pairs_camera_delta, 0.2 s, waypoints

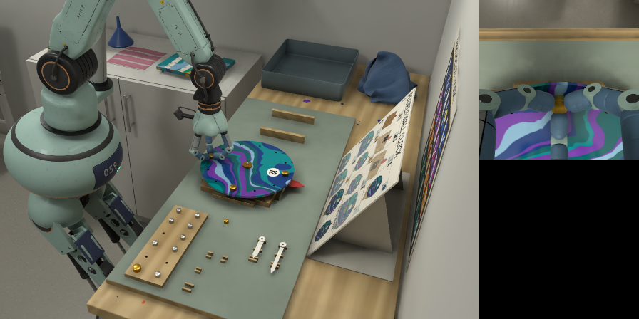R -78 -7 1351, -1 82 57, 78 -36 52, 12, tips 0 -14 132, 13 7 132, -12 7 132. Base. Camera 836, 2 -82 -58

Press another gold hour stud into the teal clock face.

position x=+2 y=+1 z=+0 grip=-12 thumb thumb_x=+0 thumb_y=+18 thumb_z=-15 index index_x=-24 index_y=-14 index_z=-23 middle middle_x=+24 middle_y=-15 middle_z=-24
